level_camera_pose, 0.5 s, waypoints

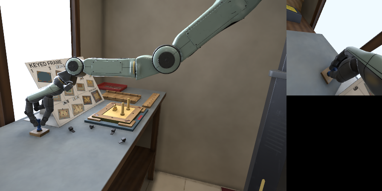R -386 334 687, -10 100 -2, -98 -10 -18, 2, tips 19 45 149, 31 65 150, 8 67 150, -14 52 68. Base. Camera 374, 2 28 96, 100 -7 0
R403583422490600498402490482002t500500500i500500500m500500500r500500500 B500500500

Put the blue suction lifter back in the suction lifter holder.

R403585422491600498402490482000t502512496i498493497m500494497
